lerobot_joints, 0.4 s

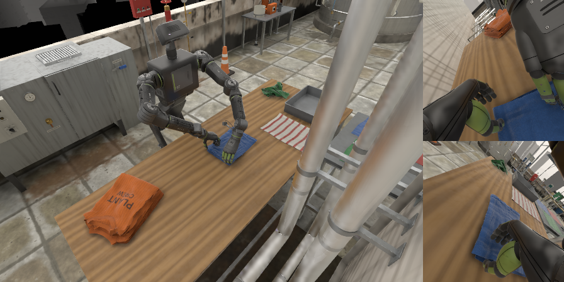R joints 94 35 -129 102 110 -19 -37, 420 -77 51, 1 -1 -100, 13 99 0, 48, tips 14 16 124, 21 78 125, 3 78 125, -13 79 121, -27 81 110. L joints 74 -1 -95 37 115 -49 -56, 577 -78 53, 0 0 -100, -16 99 0, 48, tips 15 -15 124, 21 -78 125, 4 -78 126, -13 -79 122, -27 -81 109. Torso joints 463. Base. Camera 1228 -813 1113, -54 49 -68, 70 71 -4
{"right_j1.pos": 93.6, "right_j2.pos": 35.2, "right_j3.pos": -129.0, "right_j4.pos": 102.1, "right_j5.pos": 109.8, "right_j6.pos": -19.1, "right_j7.pos": -36.7, "right_grip.pos": 50, "right_thumb_x.pos": 14.5, "right_thumb_y.pos": 15.5, "right_thumb_z.pos": 124.1, "right_index_x.pos": 21.1, "right_index_y.pos": 78.1, "right_index_z.pos": 125.2, "right_middle_x.pos": 3.5, "right_middle_y.pos": 78.4, "right_middle_z.pos": 125.2, "right_ring_x.pos": -12.7, "right_ring_y.pos": 78.8, "right_ring_z.pos": 121.2, "right_little_x.pos": -27.1, "right_little_y.pos": 80.6, "right_little_z.pos": 109.6, "left_j1.pos": 73.8, "left_j2.pos": -0.9, "left_j3.pos": -94.7, "left_j4.pos": 37.5, "left_j5.pos": 114.9, "left_j6.pos": -49.2, "left_j7.pos": -56.3, "left_grip.pos": 50, "left_thumb_x.pos": 15.0, "left_thumb_y.pos": -15.3, "left_thumb_z.pos": 124.4, "left_index_x.pos": 21.2, "left_index_y.pos": -78.2, "left_index_z.pos": 125.1, "left_middle_x.pos": 4.1, "left_middle_y.pos": -77.9, "left_middle_z.pos": 125.6, "left_ring_x.pos": -12.8, "left_ring_y.pos": -78.7, "left_ring_z.pos": 121.5, "left_little_x.pos": -27.4, "left_little_y.pos": -80.9, "left_little_z.pos": 109.5, "t1.pos": 462.9, "forward.pos": 0.0, "left.pos": 0.0, "turn_left.pos": 0.0}

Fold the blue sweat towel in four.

{"right_j1.pos": 93.5, "right_j2.pos": 34.7, "right_j3.pos": -129.2, "right_j4.pos": 102.0, "right_j5.pos": 109.5, "right_j6.pos": -18.7, "right_j7.pos": -36.2, "right_grip.pos": 50, "right_thumb_x.pos": 14.6, "right_thumb_y.pos": 15.3, "right_thumb_z.pos": 124.1, "right_index_x.pos": 21.0, "right_index_y.pos": 77.4, "right_index_z.pos": 125.2, "right_middle_x.pos": 3.5, "right_middle_y.pos": 78.5, "right_middle_z.pos": 125.2, "right_ring_x.pos": -12.7, "right_ring_y.pos": 79.0, "right_ring_z.pos": 121.2, "right_little_x.pos": -27.0, "right_little_y.pos": 80.6, "right_little_z.pos": 109.7, "left_j1.pos": 73.7, "left_j2.pos": -0.8, "left_j3.pos": -94.8, "left_j4.pos": 37.6, "left_j5.pos": 114.8, "left_j6.pos": -49.1, "left_j7.pos": -56.2, "left_grip.pos": 50, "left_thumb_x.pos": 15.1, "left_thumb_y.pos": -15.8, "left_thumb_z.pos": 124.4, "left_index_x.pos": 21.2, "left_index_y.pos": -78.4, "left_index_z.pos": 125.1, "left_middle_x.pos": 4.1, "left_middle_y.pos": -78.0, "left_middle_z.pos": 125.6, "left_ring_x.pos": -12.8, "left_ring_y.pos": -78.1, "left_ring_z.pos": 121.6, "left_little_x.pos": -27.4, "left_little_y.pos": -80.2, "left_little_z.pos": 109.4, "t1.pos": 462.9, "forward.pos": 0.1, "left.pos": -0.1, "turn_left.pos": 0.0}
